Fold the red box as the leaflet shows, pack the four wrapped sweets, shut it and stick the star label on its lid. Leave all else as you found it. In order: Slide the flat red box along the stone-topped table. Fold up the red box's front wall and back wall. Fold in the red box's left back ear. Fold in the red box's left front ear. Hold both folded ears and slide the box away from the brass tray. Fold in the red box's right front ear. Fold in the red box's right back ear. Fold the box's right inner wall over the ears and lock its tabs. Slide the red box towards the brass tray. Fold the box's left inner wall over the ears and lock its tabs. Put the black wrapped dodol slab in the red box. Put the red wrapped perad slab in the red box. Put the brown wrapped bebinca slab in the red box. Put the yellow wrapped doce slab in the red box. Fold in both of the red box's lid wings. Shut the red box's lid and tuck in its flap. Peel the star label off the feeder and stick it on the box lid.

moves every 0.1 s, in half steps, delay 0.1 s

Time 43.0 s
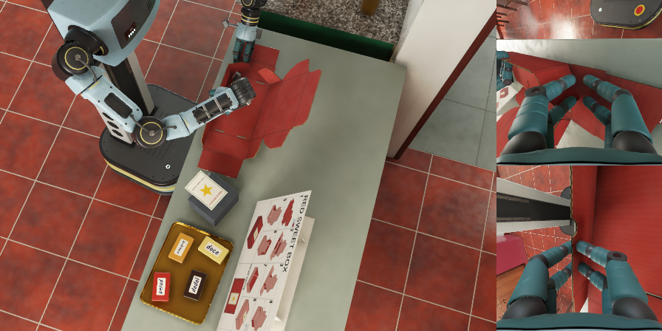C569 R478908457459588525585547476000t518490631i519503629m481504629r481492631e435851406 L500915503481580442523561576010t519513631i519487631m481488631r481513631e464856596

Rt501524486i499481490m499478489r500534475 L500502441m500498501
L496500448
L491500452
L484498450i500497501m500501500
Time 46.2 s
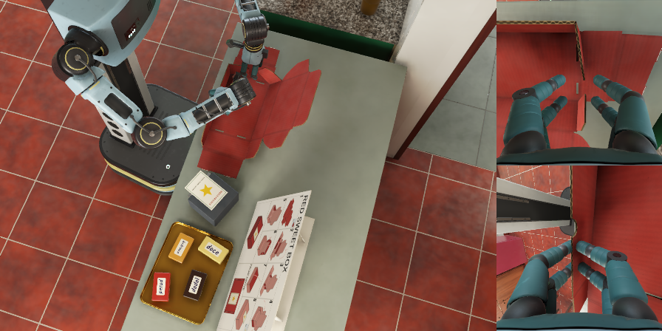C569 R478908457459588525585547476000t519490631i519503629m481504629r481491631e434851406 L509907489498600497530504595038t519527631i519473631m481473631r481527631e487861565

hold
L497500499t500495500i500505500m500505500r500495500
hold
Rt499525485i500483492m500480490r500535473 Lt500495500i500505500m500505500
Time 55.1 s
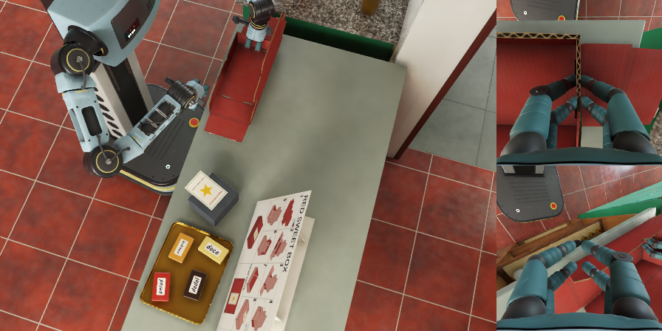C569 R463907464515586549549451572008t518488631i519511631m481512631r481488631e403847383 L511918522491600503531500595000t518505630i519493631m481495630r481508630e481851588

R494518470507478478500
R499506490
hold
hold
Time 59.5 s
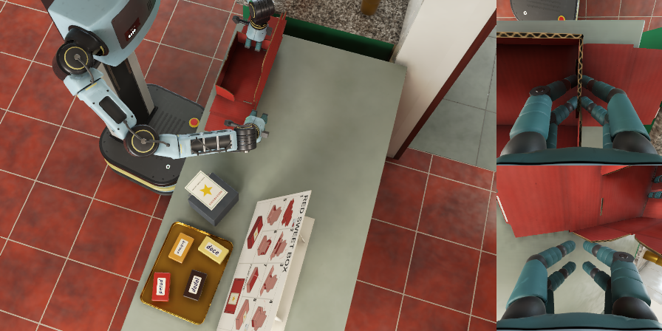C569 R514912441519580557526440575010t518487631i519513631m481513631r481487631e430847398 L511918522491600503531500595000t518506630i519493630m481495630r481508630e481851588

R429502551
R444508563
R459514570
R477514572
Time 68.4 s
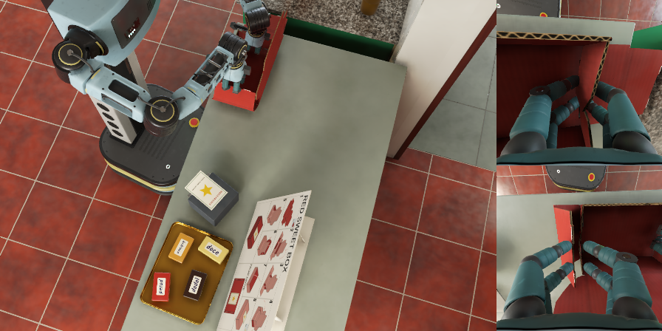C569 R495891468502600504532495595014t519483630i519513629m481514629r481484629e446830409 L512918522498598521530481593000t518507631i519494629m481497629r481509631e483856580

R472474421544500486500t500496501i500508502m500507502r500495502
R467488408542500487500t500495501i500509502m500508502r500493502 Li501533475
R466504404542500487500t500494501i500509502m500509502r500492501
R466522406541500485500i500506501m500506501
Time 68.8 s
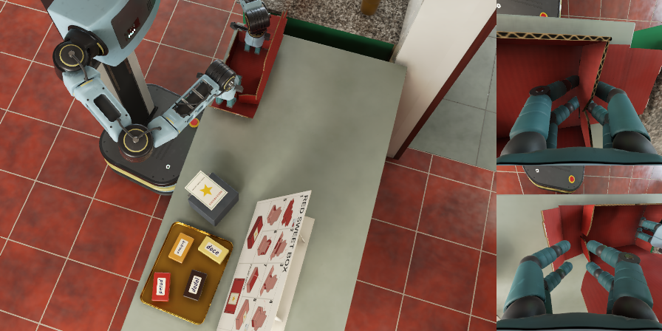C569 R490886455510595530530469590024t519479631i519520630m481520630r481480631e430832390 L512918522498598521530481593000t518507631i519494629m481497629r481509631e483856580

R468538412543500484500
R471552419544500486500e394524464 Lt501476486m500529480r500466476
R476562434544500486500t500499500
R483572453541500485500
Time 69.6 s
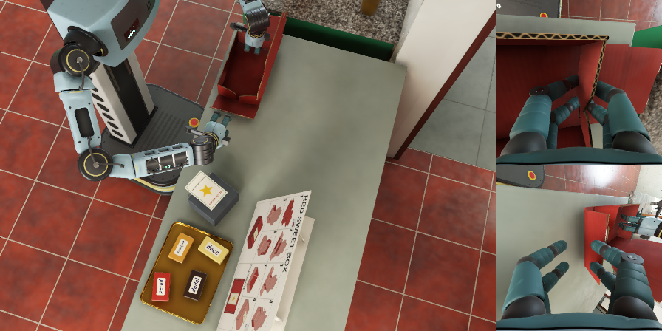C569 R484904437523568570522426564033t519475631i519524631m481524631r481476631e400845381 L511918522498598521530481593000t518507631i519494630m481496629r481509631e483856580

hold
hold
hold
R498500501500500500500
hold
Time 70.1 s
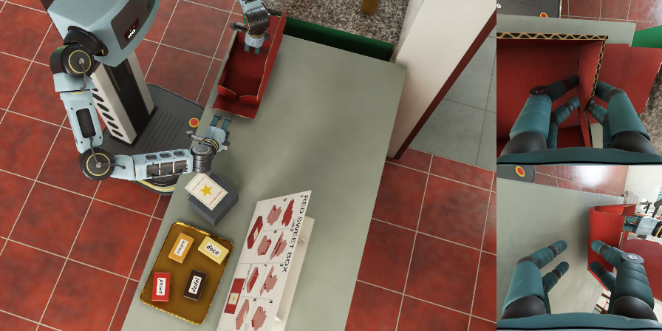C569 R485910438526560576519420557033t519475631i519524631m481524631r481476631e400850383 L511918522498598521530481593000t518507631i519494630m481496629r481509631e483856580

hold
R519494536500498500500
R536490566500494500500t500498500i500503500m500503500r500497500 Lt500476485i500533476m500528480r500466475
R540482575e554506519
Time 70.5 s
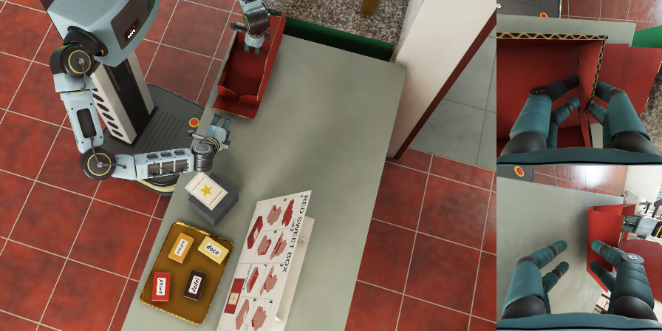C569 R486910440525560576519420557033t519475631i519524631m481524631r481476631e401850384 L511918522498598521530480593000t518507631i519494630m481496629r481509631e483856580

R529478564t500495500i500505500m500505500r500495500
R517476553i500506500m500505500
R515480548t500495500i500508500m500507500r500495500
R513486548t500497500i500507500m500506500
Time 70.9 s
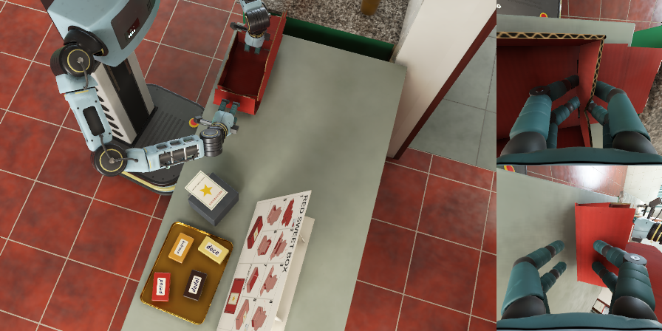C569 R491906451524560576518420557041t519471631i519528631m481528631r481471631e408851386 L511918522497598521530481593000t518506631i519494630m481496629r481509631e483856580

R513490548i500506500m500505500
R513494548m500504500
R513496548
R512500547
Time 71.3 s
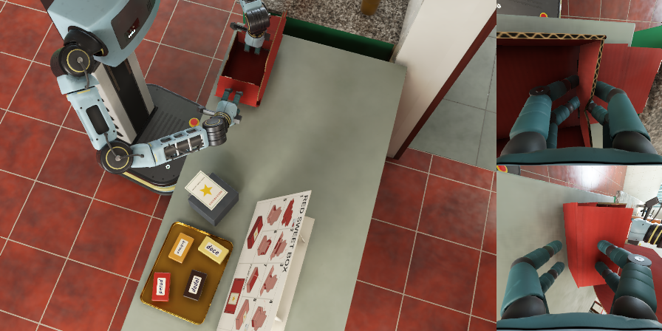C569 R493905458524560576518420557049t519469631i519534631m481533631r481469631e412852388 L511918522497598521530481593000t518506631i519494630m481496629r481509631e483856580

R511504543498500501500i500498500
R509504537487500505500i500497500m500500501
R509500531475500507500e547470507
R506500523467500510500i500496500m500499501
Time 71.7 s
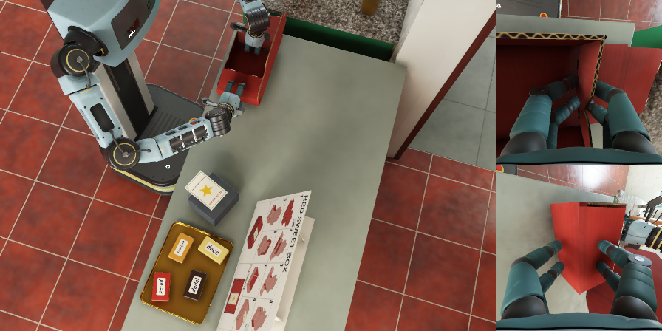C569 R496905466523563574519422560049t519469631i519534631m481534631r481468631e416853391 L511918522497598521530481593000t518506631i519494630m481496629r481509631e483856580

R505504515467500510500t500501500i500496500m500497500r500502500
R502510512467500510500t500505499i500492499m500492499r500507499
R501512508467500510500t500506499i500491499m500491498r500509499 Li500532477m500528481
R500514506465500510500t500506499i500491499m500491498r500509499
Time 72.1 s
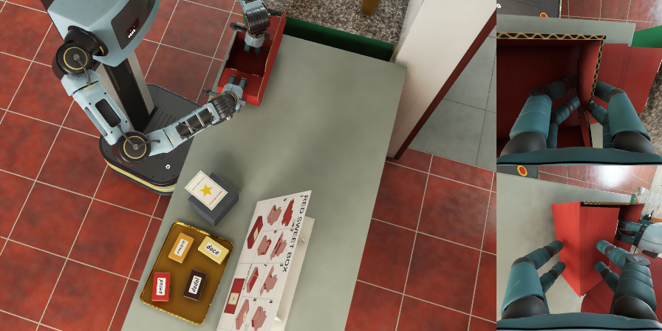C569 R497906469519577561523436573044t519471631i519531631m481531631r481472631e424847392 L511918522497598521530481593000t518506631i519494630m481496629r481509631e483856580

R499516504465500510500t500505500i500492499m500492499r500507499
R499518504464500511500t500505500i500493499m500493499r500506499
R499522504462500512500
R500524506458500513500r500502500
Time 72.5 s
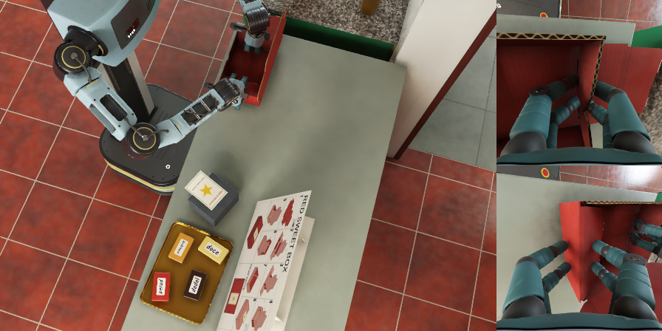C569 R497908469515587547526451583033t519477630i519526630m481526630r481479630e431843396 L511918522498598521530481593000t518506631i519494630m481496629r481509631e483856580

R503524508454500514500t500504499i500493499m500493499r500505499 Lr500465474
R501524508454500514500t500504499i500491499m500491499r500505499
R501524508454500514500t500498501i500501501m500502501r500497501
R501522508456500514500i500502502m500502502r500493503e551482577
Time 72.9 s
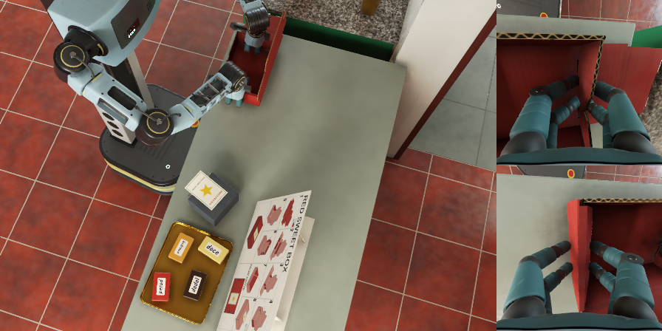C569 R497913470507597524529475592024t519481629i519521630m481521629r481483629e441840405 L511918522497598521530481593000t518506631i519494630m481496630r481509631e483856580

R501518508460500512500t500502502m500504502r500495503
R501510504469500509500t500504501r500498501
R497504499
R496500495496500499500t500504498i500492498m500492498r500508498
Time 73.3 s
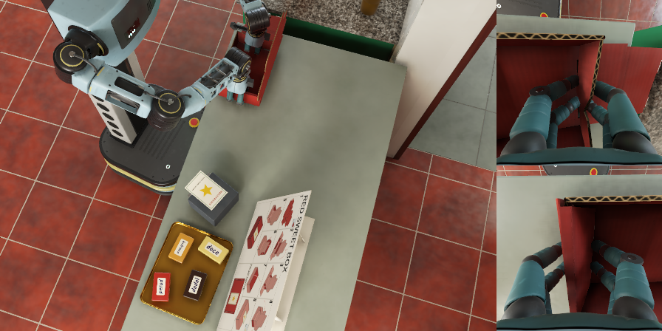C569 R497916471500600501530499595027t519481631i519524632m481525631r481478632e448837417 L511918522497598521530481593000t518506631i519494630m481496630r481509631e483856580

R495500493508500497500t500513494i500476491m500477491r500522491
R495500491515500495500t500521489i500464482m500464482r500534482
R496498489521500493500t500523488i500462478m500462479r500533480
R497496491523500492500i500465480m500466481r500530482
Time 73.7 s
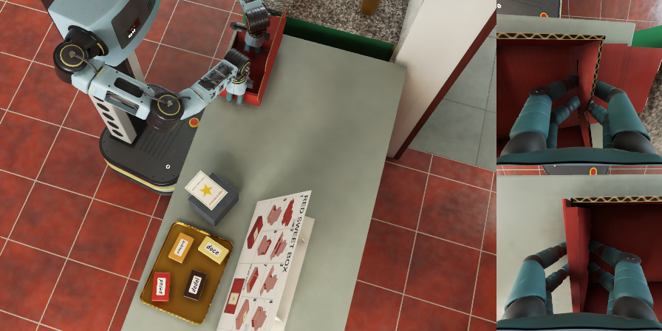C569 R497916469501600503530497595010t519488628i519514629m481514628r481489628e447837415 L511918522497598521530481593000t518506631i519494630m481496629r481509631e483856580

R496494495523500494500t500515493i500477487m500478488r500524486 Lt501475484i500532478m500527482
R496494495523500494500t500514493m500477487
R496496495523500494500i500476486
R497496497521500493500t500513494i500475485m500475486r500522487
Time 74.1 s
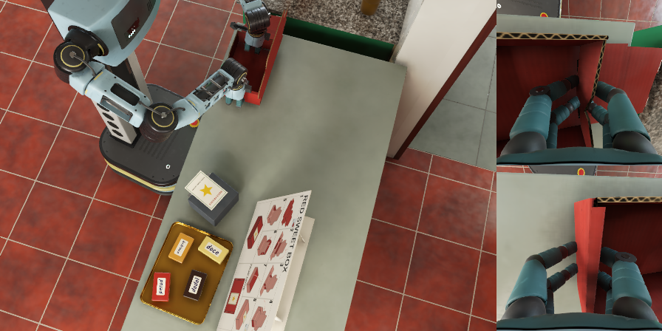C569 R497916469505599516529483594003t519492626i519511628m481512628r481492626e443839408 L512918522497598521530481593000t518506631i519494630m481496629r481509631e483856581

R497496497515500495500
R497496499509500497500
Rt500512494i500474484m500474484
hold
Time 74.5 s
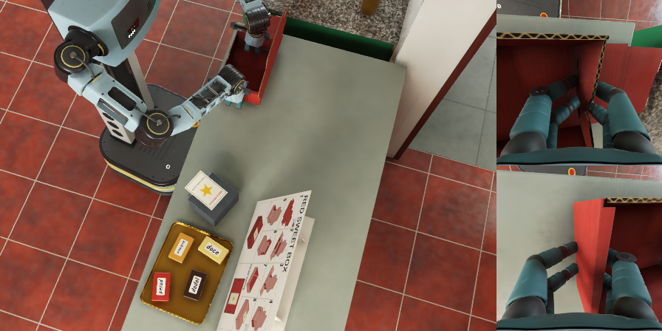C569 R497915469508597524529475592003t519492626i519512629m481512629r481493626e440840404 L512918522497598521530481593000t518506631i519494630m481496629r481509631e483856581

hold
R498498501492500503500t500506498i500486493m500486493r500511495
R498500501483500506500t500501500i500501500m500500501r500501500
R499500503475500507500t500498500i500502500m500502500r500498500
R499498504473500508500t500496500i500504500m500504500r500496500
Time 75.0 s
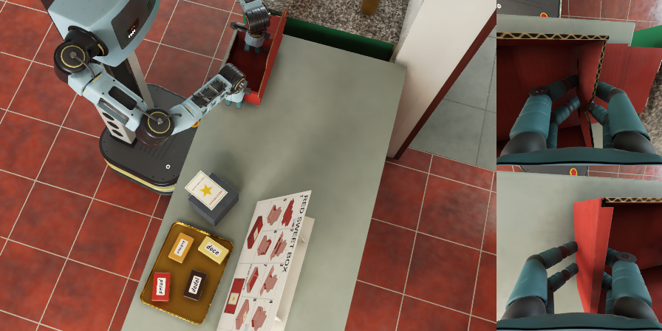C569 R497915469506598520529479593005t519492627i519513629m481513629r481492627e441840406 L512918522497598521530481593000t518506631i519494630m481496629r481509631e483856581

R499496504473500508500t500488501i500510500m500510500r500488501 Lt500475484i500532478m500527483r500465473
R499494504473500508500t500484503i500512501m500512501r500484503
R499492503481500507500t500486504i500510502m500510502r500484504
R498484501r500491503
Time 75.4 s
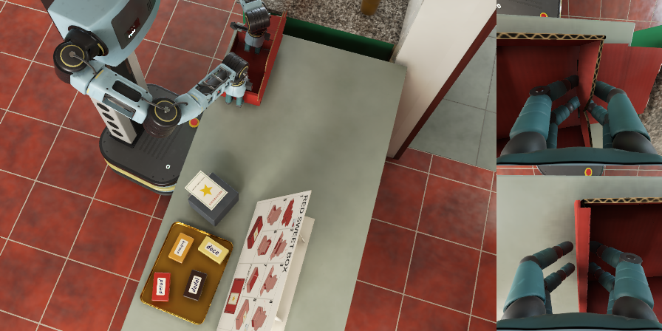C569 R497915469502600507530493595018t519484628i519519629m481519629r481485627e446838413 L512918522497598521530481593000t518506630i519494630m481496630r481509631e483856580

R497454499e510472499
R499422496t500500501i500500501m500499500
R495406487t500504499i500494499m500493499r500506499
R493412479t500501500i500499500m500499500r500500501
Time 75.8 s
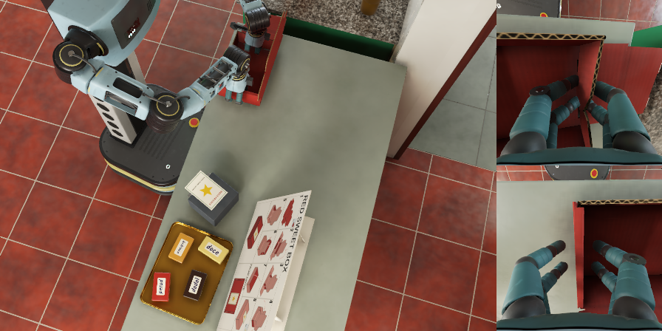C569 R497909469500600500530500595037t519473631i519526631m481526631r481474631e448834413 L512918522498598521530481593000t518506630i519494630m481496630r481509631e483856580

R493440479t500501500r500501500
hold
R496490495
hold
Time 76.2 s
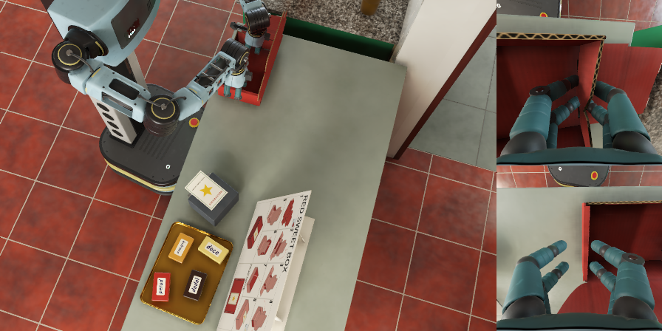C569 R496897466500600501530499595034t519475631i519525631m481525631r481475631e447828409 L512918522498598521530481593000t518506630i519494630m481496630r481509631e483856580

hold
hold
Lr500464472
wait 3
R498508488
R495518481500498500500
R496526482
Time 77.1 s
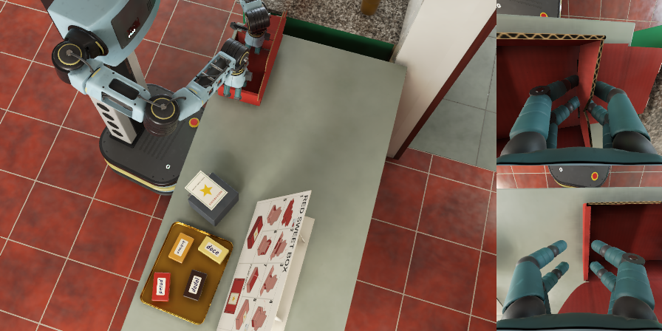C569 R496897466500600500530500595034t519475631i519525631m481525631r481476631e447828408 L512918522498598521530481593000t518506630i519494630m481496630r481509631e483856580

R497528491
R499526496
R499522498
R499522496
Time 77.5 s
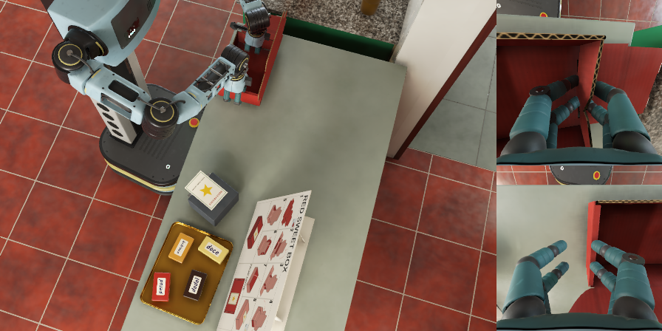C569 R496901464500600501529499596033t519475631i519524631m481524631r481476631e446830407 L512918522498598521530481593000t518506630i519494630m481496630r481508631e483856580

R499524496
hold
Ri500502502m500502502
R498520494 Li500531479m500526483
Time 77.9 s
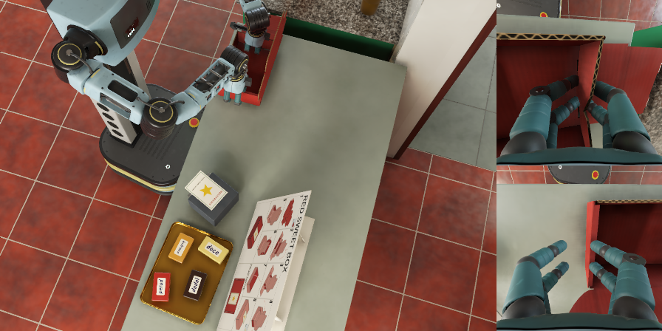C569 R496902464501600502529498596032t519475631i519524630m481523630r481476631e445831407 L511918522498598521530481593000t518506630i519494630m481496630r481508630e483856580

Ri500503503m500503503
hold
Rm500504503
R498524494i500504503
R498528494
R498530494m500505503
Ri500505503
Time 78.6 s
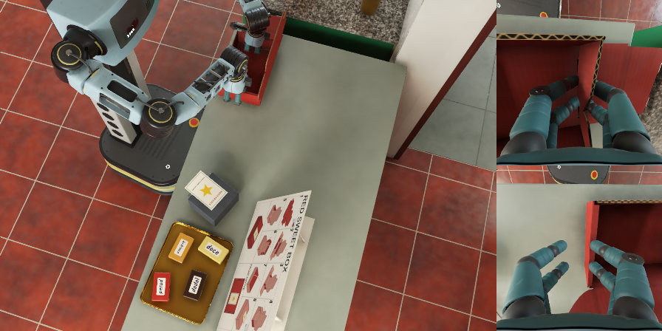C569 R496902464501600503529497596032t519475631i519523630m481523631r481476631e445831407 L511918522498598521530481593000t518506630i519494630m481496630r481508630e483856580

Ri500506503m500506503
hold
R498530494492502503500i500507503m500507503
hold
Rm500508503
Ri500508503
R498528494
R498514494i500509503m500509503 Lm500526484r500464471
R498500494
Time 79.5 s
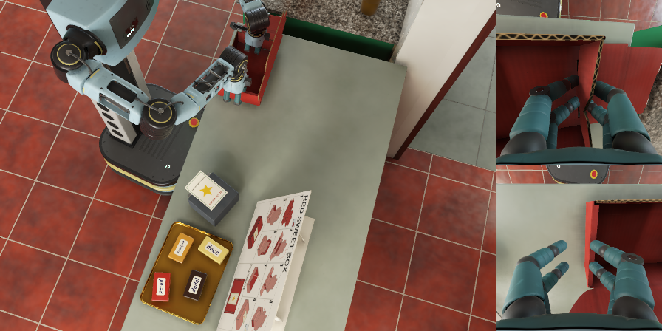C569 R496902464502600503529497596032t519475631i519523631m481523631r481476631e445831407 L511918522498598521530481593000t518506630i519494630m481496630r481508630e483856580

R499488496
R499478503i500507502
R504482518e516484520
R508492533i500497499m500497499
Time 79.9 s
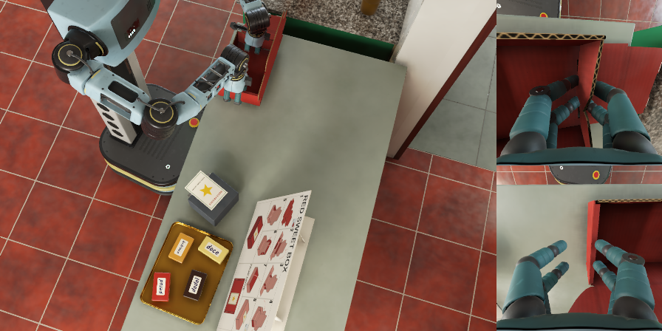C569 R496900464500600501530499596040t519475631i519531633m481531634r481476631e445830407 L511918522497598521530481593000t518506630i519494630m481496630r481508630e483856580

R508518533i500494498m500495498
R506538521m500494498
R501556510m500496498
R499560503t500505500i500493499m500492499r500504500 L496504499498500501500
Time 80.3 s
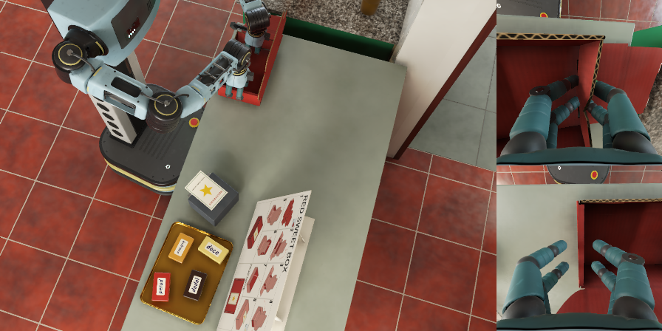C569 R497903469500600500530500596035t519475631i519527632m481527632r481476631e448830412 L511918522498598521530481593000t518506630i519494630m481496630r481508630e483856580

R498544501 L496502499489500500500
R497524499t500506500i500494500 L495498498478500497500
Rt500506500i500494500m500495500r500504501 L496492499469498496500
Rt500505500i500494500m500495500r500504501 L493490498467498497500t501480488i500524486m500521488r500471480
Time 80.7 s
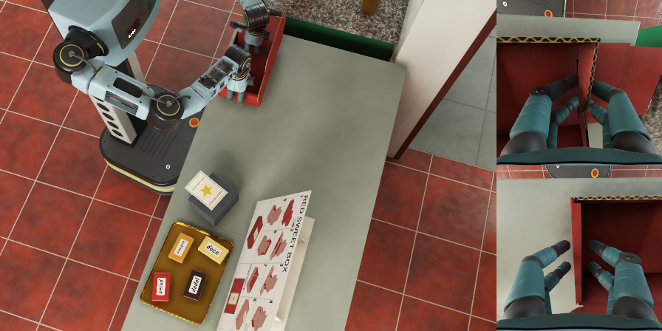C569 R497910469500600500530500596024t519481631i519521631m481520631r481479631e448834414 L511918521499599513530488595000t518506630i519494630m481495630r481508630e482855583

Rt500506500i500494500m500495500r500504500 L495490498476500498500t500493497i500509496m500508496r500490495
Rt500501500i500494500m500495500r500506500 L496494499487500498500t500502500i500499499m500500499r500502500
Ri500494500m500495500r500506500 Lt500504500i500497499m500498499r500504500
Ri500494500m500495500r500505500 Lt500505500i500496499m500496499r500505500
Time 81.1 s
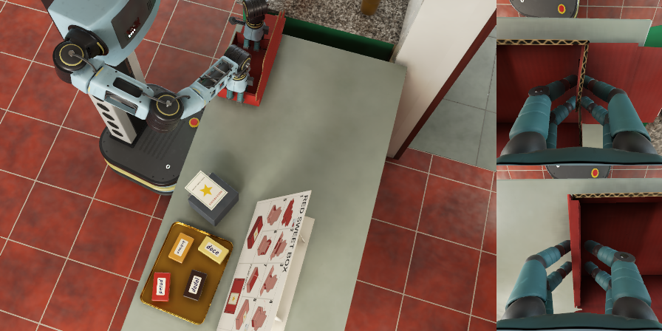C569 R497910469500600500530500596014t519485632i519515631m481515631r481483631e448834414 L511916521500600501529499596000t518507630i519492631m481494631r481509630e480851590

Ri500494500m500495500r500506500 Lt500518500i500483500m500481500r500517500
Ri500494500m500495500r500500499 Lt500520500i500482501m500480501r500519500
Ri500499500m500495500 Lt500514501i500486501m500484501r500514501
Rt500506498i500491496m500492497r500510496 Lr500505500
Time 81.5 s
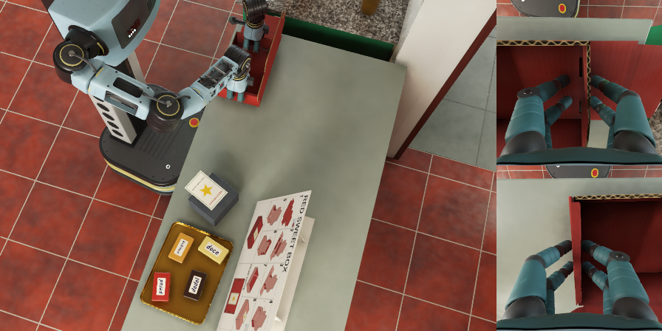C569 R497910469500600500530500595009t519484631i519510632m481510631r481486632e448835414 L511916521500600500529500596026t518522631i519480631m481481631r481522631e479850590

Rt500515494i500479488m500480489r500525489
Rt500523488i500468478m500469479r500536479
Rt500523487i500466475m500467475r500537476 L499498504
L501498510
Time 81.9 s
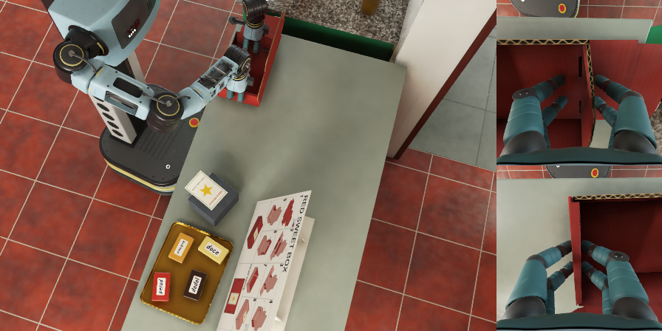C569 R497910469500600500530500595004t519487630i519507631m481508631r481488631e448835414 L511916521500600500529500596037t518527631i519474631m481474631r481527631e479850590

L503498514
Rt500521489 L504494516
L502468512494500502500
L499438509489500504500
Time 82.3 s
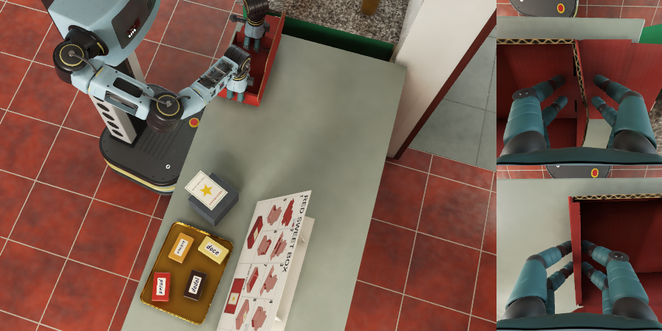C569 R497910469500600500530500596003t519488630i519507631m481507631r481488631e448835414 L512916523500600500529500596037t518527631i519474631m481474631r481527631e479849592

L498416505485500505500
R497498497 L497412503483500506500t500496500i500503500m500503500r500496500
R493496488 L499432503479500506500t500493498i500510498m500510498r500490498
R490494472 L499458503473500508500t500496500i500503500m500503500r500496500
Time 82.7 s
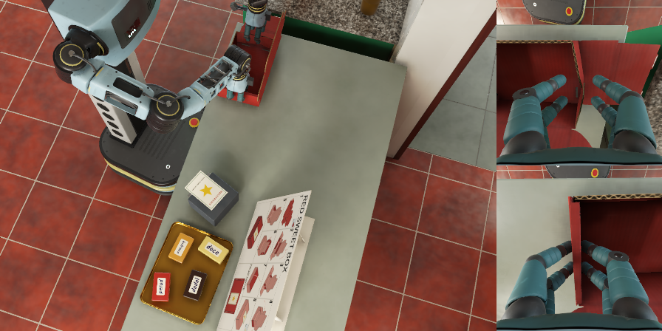C569 R497910469500600500530500596003t519488630i519507631m481507631r481488631e448835414 L512903524497600491529510595035t518525631i519475631m481474631r481526631e479840597

R482494449500498500500 L498476501469500509500t500491498i500512497m500512497r500488497
R477496430 L498484501469500509500t500501501i500498501m500498501r500502501
R472498417 L497488497469498509500
R471498413e462486437 L496492495469498509500
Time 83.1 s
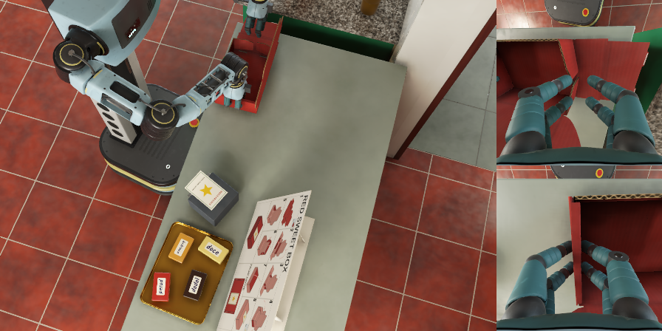C569 R495909462500600500529500596003t519488630i519507631m481507631r481488631e445834407 L512898524493597476528525593020t518519630i519482630m481482630r481518630e478829602

R471498413e459486440 L495496493467498510500
R471498415500498500500e456484442 L498498494467500510500
R471500415e453488445 L498500494469500509500
R473500412e452488449 L497502492469498509500
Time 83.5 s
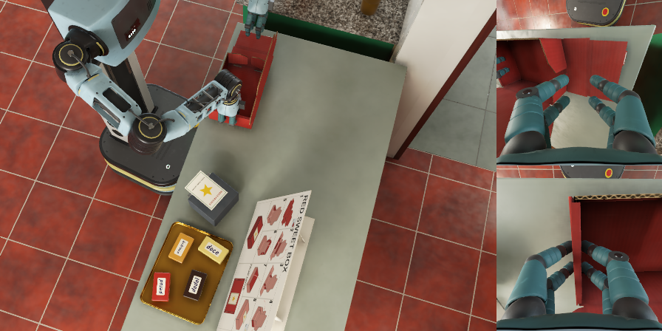C569 R490909445501600500528500596003t519488630i519507631m481507631r481488631e437832396 L512898523487589457525545585029t518523631i519477631m481477631r481523631e477820604

R473500412 L494504489469498509500
R471500415 L494504489467498510500
R476502426500498500500 L494504489467498510500
R479502442 L497506491469498509500
